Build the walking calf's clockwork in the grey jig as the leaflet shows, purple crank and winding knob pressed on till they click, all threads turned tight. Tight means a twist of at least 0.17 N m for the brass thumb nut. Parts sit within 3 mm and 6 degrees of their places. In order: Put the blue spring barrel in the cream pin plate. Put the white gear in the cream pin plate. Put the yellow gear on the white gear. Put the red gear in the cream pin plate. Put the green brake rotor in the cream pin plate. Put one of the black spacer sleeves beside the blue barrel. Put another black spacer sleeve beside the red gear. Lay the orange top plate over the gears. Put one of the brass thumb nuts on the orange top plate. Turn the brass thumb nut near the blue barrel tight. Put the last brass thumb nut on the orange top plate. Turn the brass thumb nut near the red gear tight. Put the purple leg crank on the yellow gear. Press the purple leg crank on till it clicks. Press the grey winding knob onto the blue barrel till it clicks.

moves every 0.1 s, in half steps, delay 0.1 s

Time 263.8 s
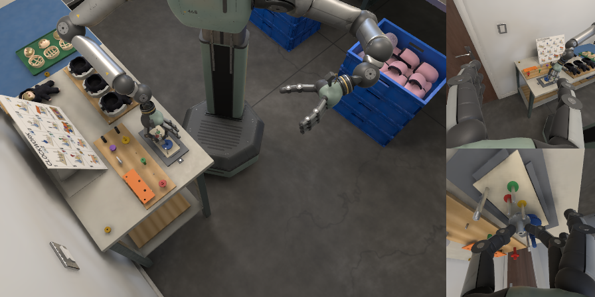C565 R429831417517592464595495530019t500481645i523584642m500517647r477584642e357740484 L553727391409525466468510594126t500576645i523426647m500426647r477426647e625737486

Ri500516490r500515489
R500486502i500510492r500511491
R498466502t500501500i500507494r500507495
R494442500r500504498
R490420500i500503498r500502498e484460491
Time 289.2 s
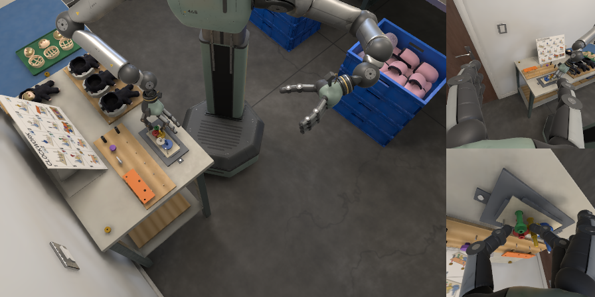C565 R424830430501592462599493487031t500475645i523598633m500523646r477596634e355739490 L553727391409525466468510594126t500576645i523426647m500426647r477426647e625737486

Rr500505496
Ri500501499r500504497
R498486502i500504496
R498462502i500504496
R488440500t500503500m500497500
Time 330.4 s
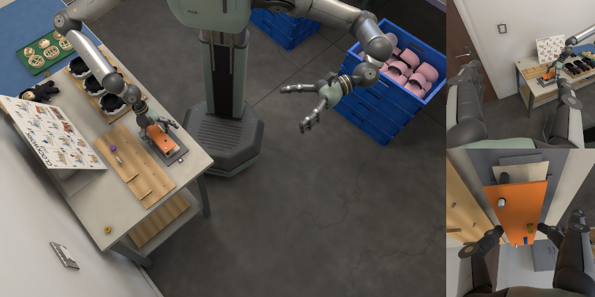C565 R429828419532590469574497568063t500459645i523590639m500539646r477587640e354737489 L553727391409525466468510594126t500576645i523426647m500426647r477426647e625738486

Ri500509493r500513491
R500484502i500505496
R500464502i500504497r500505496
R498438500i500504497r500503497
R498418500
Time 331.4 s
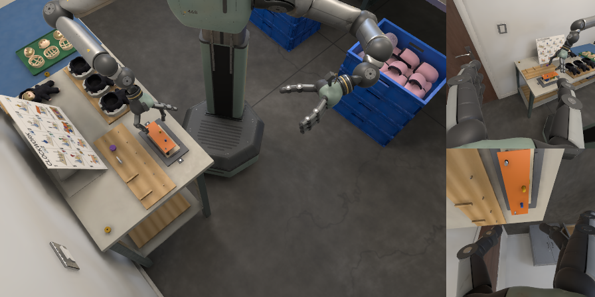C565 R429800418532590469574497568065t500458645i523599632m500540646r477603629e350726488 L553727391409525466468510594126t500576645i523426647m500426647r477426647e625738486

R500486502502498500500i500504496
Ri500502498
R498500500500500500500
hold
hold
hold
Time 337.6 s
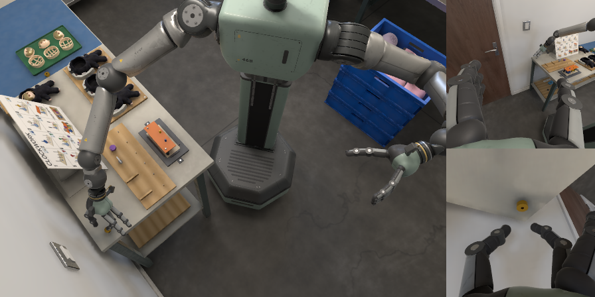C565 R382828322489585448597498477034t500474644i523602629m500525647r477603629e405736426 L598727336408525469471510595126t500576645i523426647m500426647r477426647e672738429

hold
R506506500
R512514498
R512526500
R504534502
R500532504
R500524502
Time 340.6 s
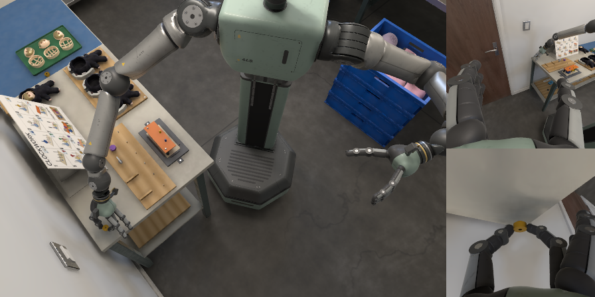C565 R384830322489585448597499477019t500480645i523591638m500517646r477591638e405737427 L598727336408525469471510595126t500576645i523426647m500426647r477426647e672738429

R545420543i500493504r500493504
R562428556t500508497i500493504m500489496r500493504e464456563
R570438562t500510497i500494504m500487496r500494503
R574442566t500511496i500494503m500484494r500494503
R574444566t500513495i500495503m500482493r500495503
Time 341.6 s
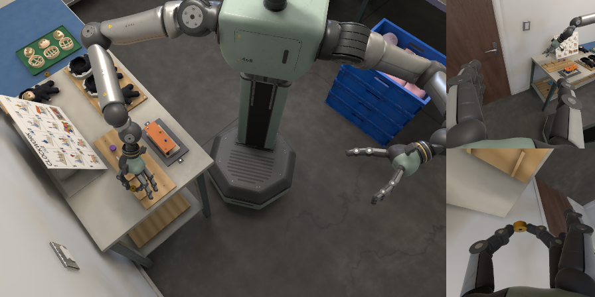C565 R420796354489585448597498477018t500480644i523578645m500516646r477578645e392717456 L598727336408525469471510595126t500576645i523426647m500426647r477426647e672738429

R556482548
R533510529
R510528512t500513495m500481492
R500522502500498500500t500508497m500488496r500499500
Rt500506498m500491497
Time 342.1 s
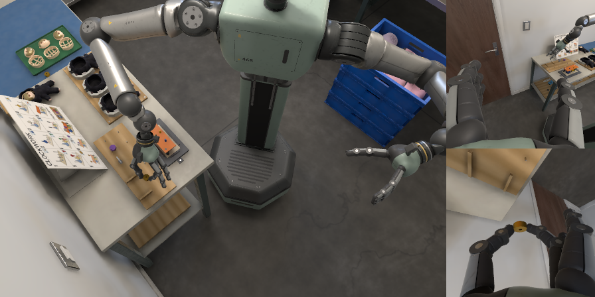C565 R428798360490585448597498478018t500480644i523578645m500516646r477577645e392717458 L598727336408525469471510595126t500576645i523426647m500426647r477426647e672738429

R500500502500500500500
Rr500501500
hold
hold
hold
B498498500
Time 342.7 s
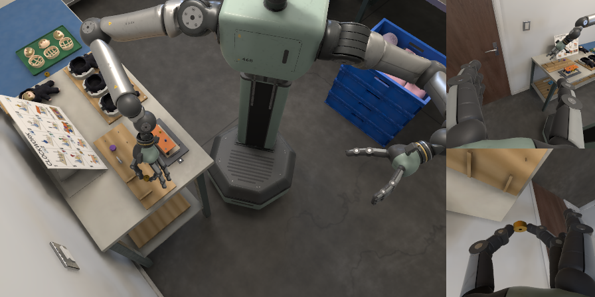C565 R428798360490585448597498478019t500480645i523578645m500517646r477578645e392717457 L598727336408525469471510595126t500576645i523426647m500426647r477426647e672738429

B493490500
B486480500
B479469499
B473461499
B468454499
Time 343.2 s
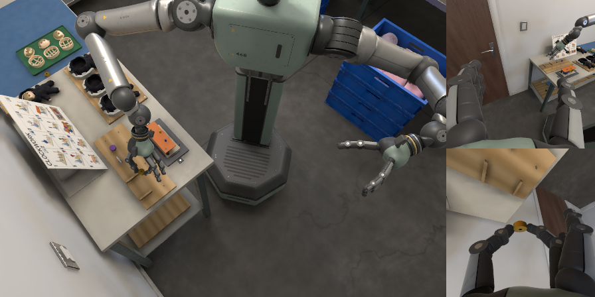C565 R418798371489585448597499478019t500480645i523578645m500517646r477578645e382716469 L588727347408525469471510595126t500576645i523426647m500426647r477426647e662738440

B464450499
B464449498
B464449499
B466452499
B469456499
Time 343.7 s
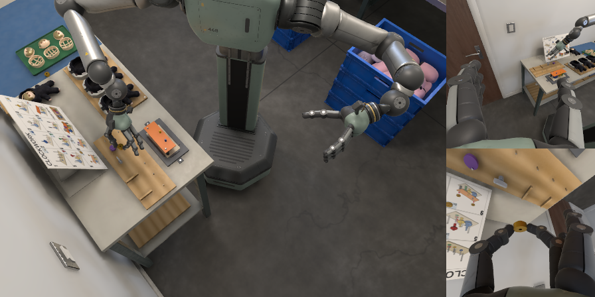C565 R395798397489585448597498477019t500480645i523578645m500517646r477578645e360717495 L564727372408525469471511595126t500576645i523426647m500426647r477426647e640738465

B474462499
B480471499
B486481499
B493491500
hold
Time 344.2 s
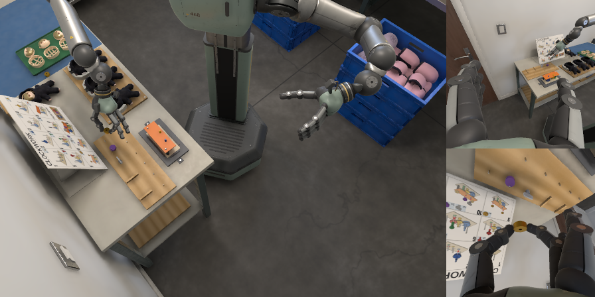C565 R383798411489585448597498477019t500480645i523578645m500517646r477578645e350717507 L552726385408526470471511595126t500576645i523426647m500426647r477426647e629737476

hold
hold
hold
R496498508
hold
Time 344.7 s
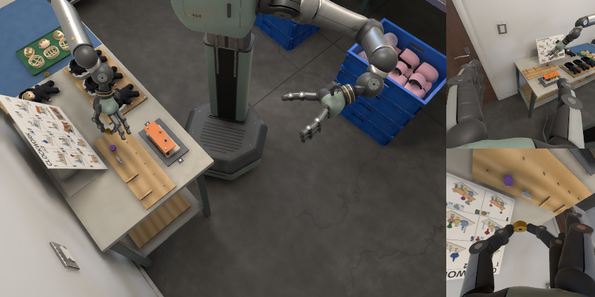C565 R384798410489585448597499477019t500480645i523578645m500517646r477578645e349717508 L554727384408525470471510595126t500576645i523426647m500426647r477426647e629738477

hold
hold
hold
R516502499
R532506499500498500500
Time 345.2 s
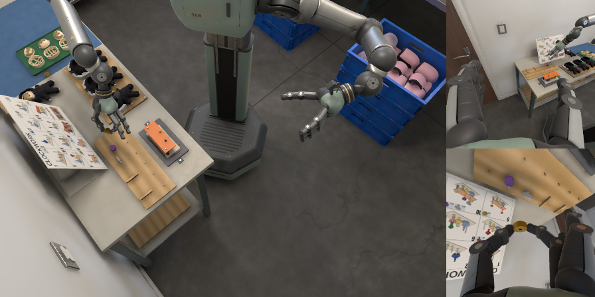C565 R385798410489585448597498477019t500480645i523578645m500517646r477578645e349718507 L553727384408525470471510595126t500576645i523426647m500426647r477426647e629738477

R554510498
R572514494500498500500
R592518491500496500500
R604522491500496500500
R610524490500496500500
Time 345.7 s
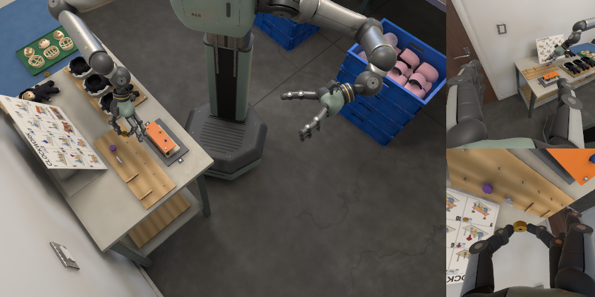C565 R406803408491585448598498480019t500480645i523578645m500517646r477578645e354730493 L553727384408525470471510595126t500576645i523426647m500426647r477426647e629738477

R608522488500496500500
R608522488500494500500e557560410
R604524491e563554414
R588536493500496502500e558550438
R560548496e539540475
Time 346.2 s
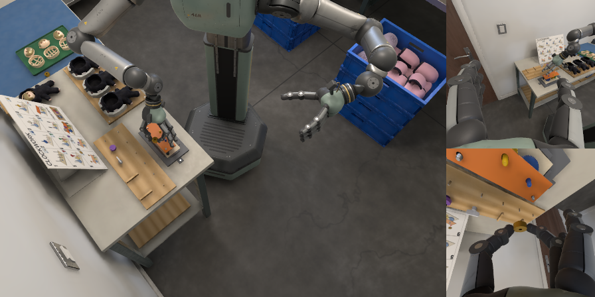C565 R432809405493585447599498484019t500480645i523578645m500517646r477578645e366744475 L553727384408525470471510595126t500576645i523426647m500426647r477426647e629738477

R530550501500498500500t500508497m500489496e512522504
R506540502t500509497m500486495e492506514
R496520502t500511496m500484494
R496506502t500512496m500482493
Rt500508497m500489496
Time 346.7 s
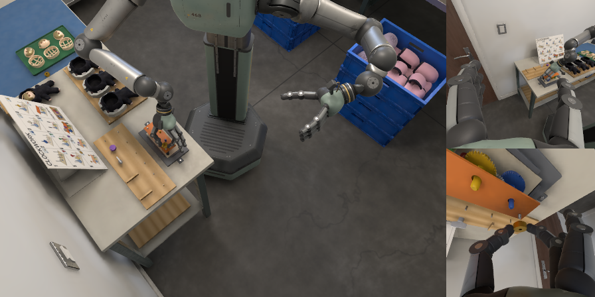C565 R438819405493585448599499485019t500480644i523578645m500516646r477578645e371749473 L553727385408525470471511595126t500576645i523426647m500426647r477426647e629738477

R500498502498500498500t500507498m500491497
hold
hold
hold
hold
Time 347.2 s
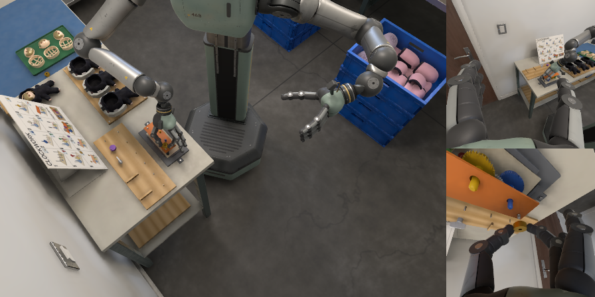C565 R438819405493585447599498485019t500480645i523578645m500517646r477578645e370749474 L553727384408525470471510595126t500576645i523426647m500426647r477426647e629738477

R498498502
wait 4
R496498502
hold
hold
hold
R498504500502500502500
R498510498
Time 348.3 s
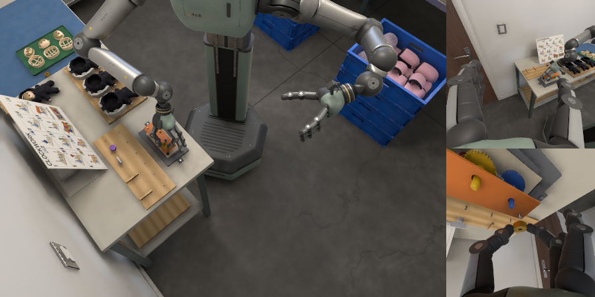C565 R437819405493585447599498485019t500480645i523578645m500517646r477578645e370749473 L553727384408525470471510595126t500576645i523426647m500426647r477426647e629738477

R498514498
R498512500
R498506502500500500500
hold
hold
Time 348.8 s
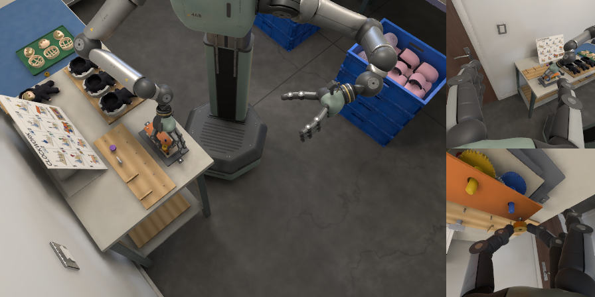C565 R437822404493585448599499485019t500480645i523578645m500517646r477578645e371749473 L553727384408525470471510595126t500576645i523426647m500426647r477426647e629738477

hold
hold
hold
hold
R500504502502500500500
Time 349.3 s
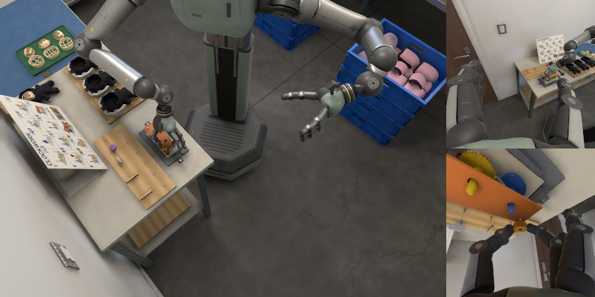C565 R437822404493585448599499485019t500480645i523578645m500517646r477578645e371749473 L553727384408525470471510595126t500576645i523426647m500426647r477426647e629738477

R502508504t500505498m500492497
R502506502502500500500t500502499m500497499
Rt500499500m500501500
hold
Rt500499500m500501500
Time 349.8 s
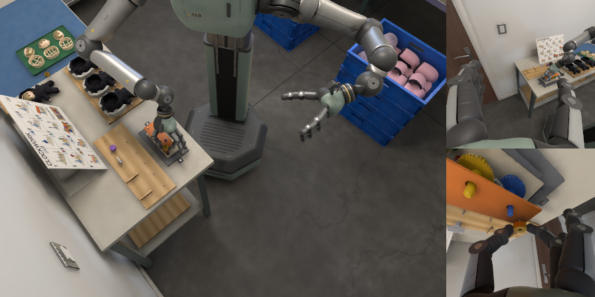C565 R438823404492586449599500485021t500479645i523578645m500518646r477578645e372750473 L553727384408525470471510595126t500576645i523426647m500426647r477426647e629738477

Rt500499500m500501500
R498498502t500497500m500503500
Rt500494500i500508496m500506500r500508496
Ri500514492r500516491
Rt500497500i500517489r500517490
Ri500516489r500516490
R500498500508500498500i500512491r500510492
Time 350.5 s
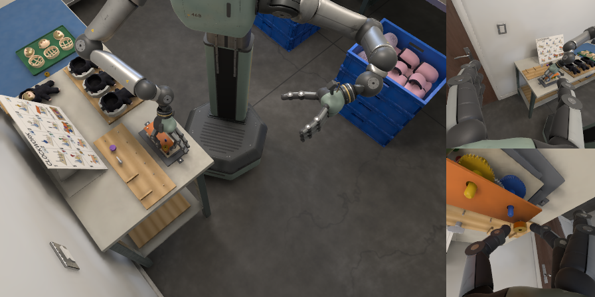C565 R438823404493586449599500485034t500473645i523595636m500524647r477595635e372750473 L553727384408525470471510595126t500576645i523426647m500426647r477426647e629738477

R500498500522500497500i500507494r500507494
R498498498532500495500i500503497
R496496498536502495500i500502498r500503498e530480435
R496494498538502497500i500504496e524458423
R498496498536500497500i500504496e520446427
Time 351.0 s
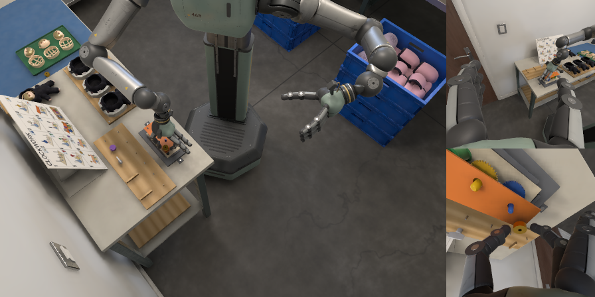C565 R438823404496596471599500485034t500473645i523599632m500524647r477603629e378750464 L554727384408525470471510595126t500576645i523426647m500426647r477426647e629738477

R498496498536500495500e518442433
R498494498534500495500e520440437
R498494498526474497500e514434446
R500496498512430502500e504418454
R500498500504402502500e503406458
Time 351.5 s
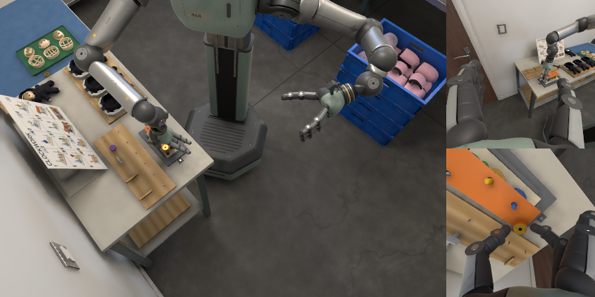C565 R437823403499600499600501509034t500473645i523599632m500524647r477603629e382729444 L553727384408525470471510595126t500576645i523426647m500426647r477426647e629738477

R498498504500396500500e505428470
R498498504500396500500
R498500504502396502500
R498498500502396502500
R498500500500396500500
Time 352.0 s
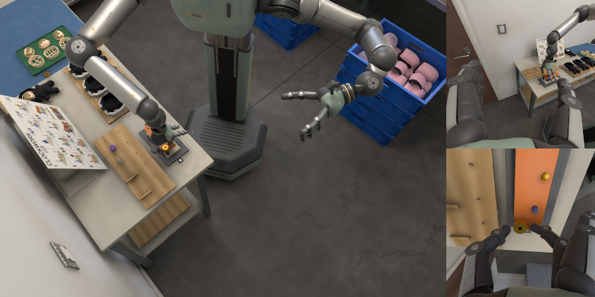C565 R437823403498600499547501588034t500473645i523599632m500524647r477602629e383717439 L553727384408525470471510595126t500576645i523426647m500426647r477426647e629738477

R500498502500422500500e506480492
R498498504500464500500
hold
R498500504500502500500
hold
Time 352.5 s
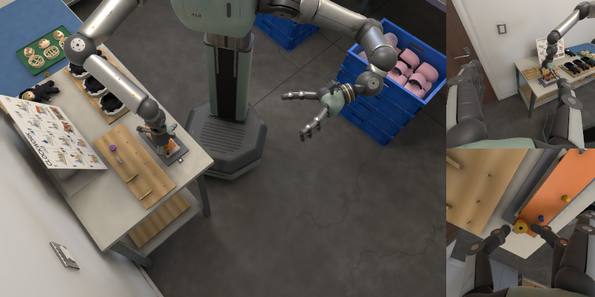C565 R437823403499600499514501599034t500473645i523599632m500524647r477602629e384715439 L553727384408525470471510595126t500576645i523426647m500426647r477426647e628738477

hold
hold
R500500502t500502500i500504497m500498500
R500502504502500500500i500503497m500496499
Rt500507498i500501499m500490497r500498502
R498500502t500502500i500502498m500498500r500500499
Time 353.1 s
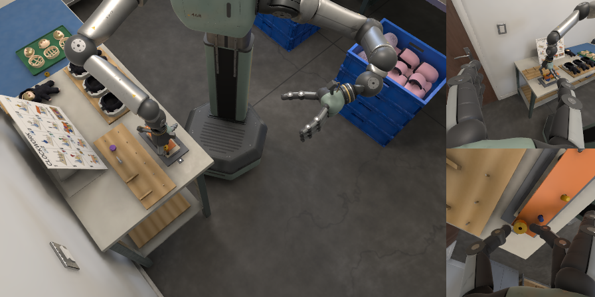C565 R437823403499600500515500599028t500475645i523601631m500520646r477602630e384715438 L553727384408525470471510595126t500576645i523426647m500426647r477426647e628738477

Rt500504500m500497501
Rt500503501m500503502
Rt500504501
R498498502500498500500t500504500
Rt500502499m500495498r500504497
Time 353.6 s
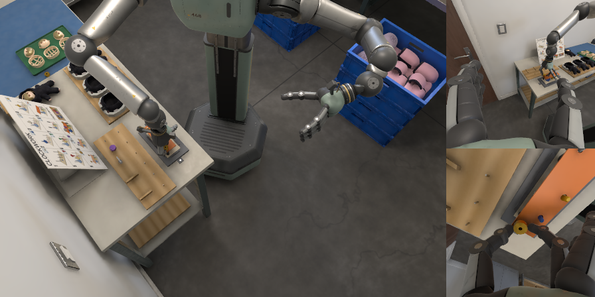C565 R437823403499600500515500599024t500479645i523603629m500521647r477599633e384715438 L553727384408525470471510595126t500576645i523426647m500426647r477426647e628738477

R500500504500508500500t500506497i500496504m500487496r500502499
R500500504500548500500t500511496i500494505m500481493r500498502
R498498502498588500500t500510496i500494505m500485494r500493506
R498498502498608500500t500511496i500494505r500492506
R498496502498610500500t500512496i500494505m500484494r500493505e496520508
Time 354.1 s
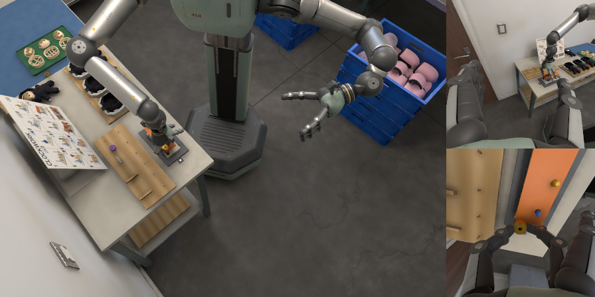C565 R437823403499600500555501583018t500480644i523597634m500516646r477596635e384718439 L553727384408525470471510595126t500576645i523426647m500426647r477426647e628738477

R498496504498610498500i500493505r500495504
R498498502498610500500i500494504r500494504e500508502
R498498502500610500500t500511496e504498496
R498498502500612500500i500495503r500497502e502500498
R498498502498610500500e502498498
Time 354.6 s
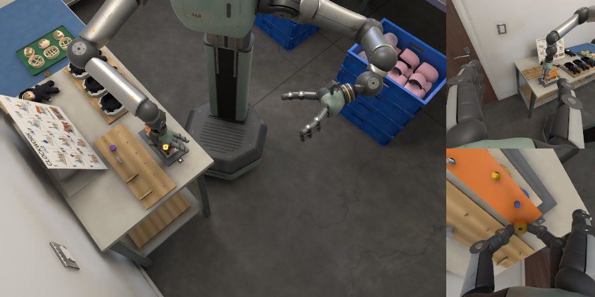C565 R437823403499600500599501484018t500481644i523589640m500517646r477587641e383721441 L554727384408525470471510595126t500576645i523426647m500426647r477426647e629738477

R498496502498610500500i500495503r500499501
R500496502498612498500e502496498
R500498504498606498500t500508497m500487495r500499500
R500496502498564500500t500503499i500501500m500496499r500500499e502500498
R498498502500522500500t500499500i500502499m500501500
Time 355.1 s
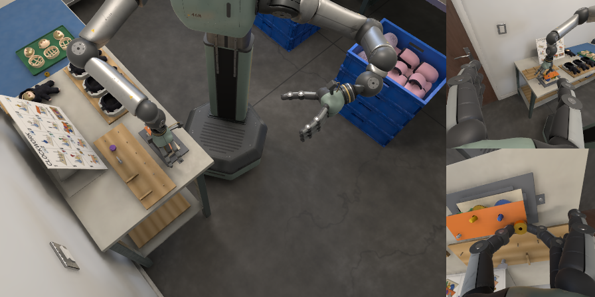C565 R437823403499600500549500413019t500481644i523585642m500517646r477584643e383722441 L553727384408525470471510595126t500576645i523426647m500426647r477426647e628738477

R498498502500504500500r500504497
Rt500499500r500505497
Rt500499500i500500499m500500499r500505497
Rt500497500i500500499m500502500
R500498502500492500500i500499500
